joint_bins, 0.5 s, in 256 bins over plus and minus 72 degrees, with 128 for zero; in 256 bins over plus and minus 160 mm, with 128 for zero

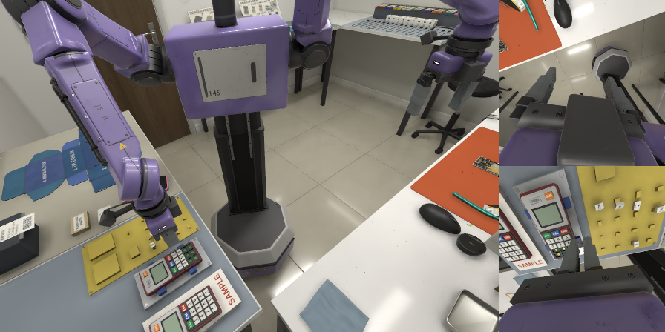R joints 136 13 16 107 133 43 86, 482 -202 59, 0 0 -100, -90 -43 1, 14. L joints 157 -14 -53 117 51 -74 -43, 349 471 257, 0 0 -100, 0 -100 0, 94. Torso joints 778. Base. Camera 807 -6 559, -74 3 -67, 11 99 -7

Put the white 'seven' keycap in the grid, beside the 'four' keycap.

116 122 134 110 128 135 122 27 128 128 128 128 128 128 128 255 128 128 128 128
